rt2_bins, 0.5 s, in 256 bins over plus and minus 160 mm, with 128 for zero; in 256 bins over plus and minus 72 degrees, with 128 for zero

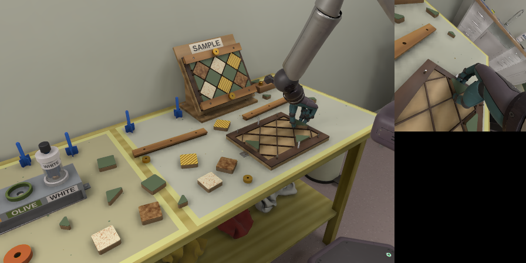R 433 88 33, 1 -2 -100, 4 -100 2, 30, tips 14 24 124, 23 69 126, 6 70 125, -10 43 56, -22 42 51. Base. Camera -203 880 610, 74 -41 -53, -51 -86 -4

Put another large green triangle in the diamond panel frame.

0 129 127 135 128 128 128 147 128 118 129 128 137 129 128 136 129 128 128 128 128 128 128 128 128 128
